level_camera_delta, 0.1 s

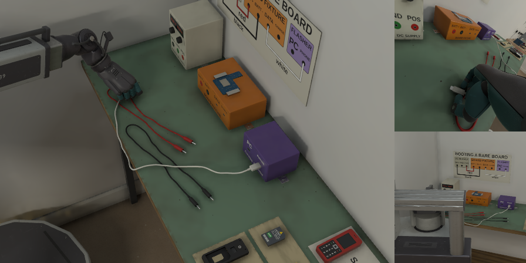R -228 1150 1177, 6 98 20, 83 6 -55, 4, tips 17 30 103, 18 63 103, 6 36 87, -8 31 78, -18 32 70. Camera 1994, -1 75 66, 100 1 0

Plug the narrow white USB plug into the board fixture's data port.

R499505501500500500501t500501500i499503504m500500500r500500499l500500500
